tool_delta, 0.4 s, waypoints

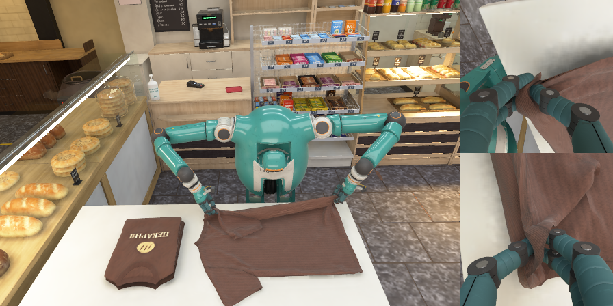R -128 1003 1068, 48 87 -10, -18 -1 -98, 0, tips 0 -7 146, 12 5 148, -12 2 146. L 456 998 1105, -32 93 17, -23 9 -97, 0, tips 0 1 144, 12 -10 150, -12 -14 143. Base. Camera 1910, -3 54 84, 100 5 0

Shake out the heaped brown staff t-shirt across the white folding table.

R486473518503498494500t500528482i500476486m500479488 L508491525500500500500t500475483i500532483m500509496 B500500500
